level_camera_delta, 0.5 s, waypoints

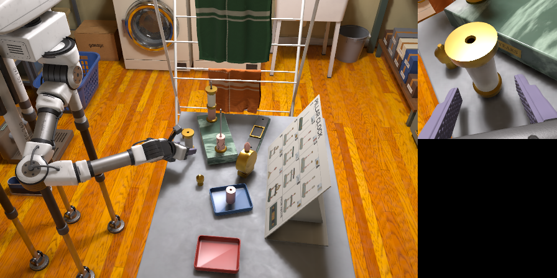R -111 977 1075, 42 58 70, 86 0 -51, 66. Camera 1005, -1 66 75, 100 2 0

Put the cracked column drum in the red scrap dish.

R524458459500513500490
